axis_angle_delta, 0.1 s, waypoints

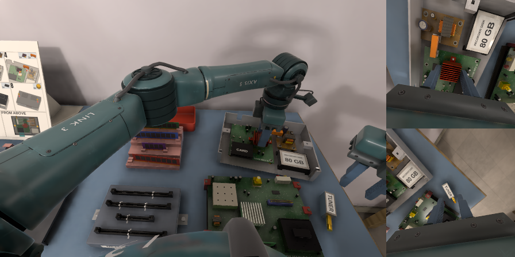R 355 -259 110, 0 0 -100, -43 -90 0, 32. L 519 -97 49, 0 0 -100, -100 1 0, 48. Base. Camera 109 19 435, 70 17 -69, 23 -97 0

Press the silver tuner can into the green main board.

right position: 0.1 0.3 -0.8; rotation: -0.01 0.01 1.00 6.7
left position: -0.1 0.3 1.8; rotation: 0.42 -0.48 0.77 0.2
base: 0.0 0.0 0.0
